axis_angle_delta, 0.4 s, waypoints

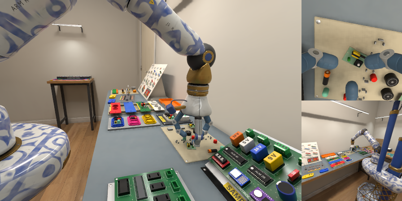R 605 2 34, 1 0 -100, 33 95 1, 40, tips 0 -28 133, 24 13 133, -24 14 132. Base. Camera 378 -347 265, 23 94 -26, 97 -24 2

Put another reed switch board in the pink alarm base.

position: 0.0 0.0 -3.1; gripper: 3.9; thumb: 0.0 0.0 0.0; index: 0.0 0.0 0.0; middle: 0.0 0.0 0.0
base: 0.0 0.0 0.0
